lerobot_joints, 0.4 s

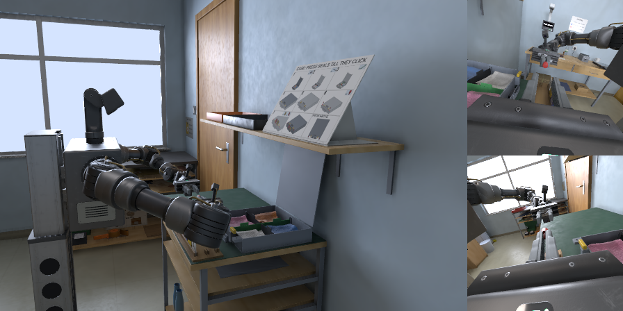R joints 75 52 -102 121 8 21 -111, 436 -58 967, 0 100 0, 100 0 0, 5. L joints 76 53 -103 121 8 21 -112, 436 61 968, 1 -100 0, -100 -1 0, 27. Torso joints 636. Base. Camera 70 -1346 1381, 36 92 -17, 93 -37 1
{"right_j1.pos": 75.2, "right_j2.pos": 52.1, "right_j3.pos": -102.1, "right_j4.pos": 121.1, "right_j5.pos": 7.8, "right_j6.pos": 21.4, "right_j7.pos": -111.4, "right_grip.pos": 4, "left_j1.pos": 75.8, "left_j2.pos": 52.8, "left_j3.pos": -102.9, "left_j4.pos": 121.5, "left_j5.pos": 8.3, "left_j6.pos": 21.3, "left_j7.pos": -111.6, "left_grip.pos": 25, "t1.pos": 635.9, "forward.pos": 0.0, "left.pos": 0.0, "turn_left.pos": 0.0}

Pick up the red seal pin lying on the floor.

{"right_j1.pos": 74.4, "right_j2.pos": 47.6, "right_j3.pos": -101.3, "right_j4.pos": 117.9, "right_j5.pos": 7.9, "right_j6.pos": 20.1, "right_j7.pos": -111.1, "right_grip.pos": 5, "left_j1.pos": 75.3, "left_j2.pos": 51.4, "left_j3.pos": -102.5, "left_j4.pos": 118.6, "left_j5.pos": 8.4, "left_j6.pos": 22.8, "left_j7.pos": -111.4, "left_grip.pos": 25, "t1.pos": 635.8, "forward.pos": 0.0, "left.pos": 0.0, "turn_left.pos": 0.0}
